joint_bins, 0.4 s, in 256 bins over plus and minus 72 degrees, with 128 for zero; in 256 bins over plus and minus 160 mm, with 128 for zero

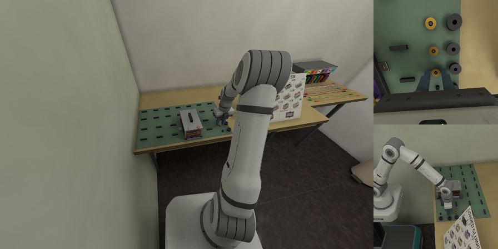R joints 15 28 106 0 46 -21, 556 -135 875, 0 1 -100, 9 -100 -1, 26. Torso joints 423. Camera 4 142 1456, 69 -7 -72, -10 -99 0

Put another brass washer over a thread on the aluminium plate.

128 127 128 128 129 128 30 128
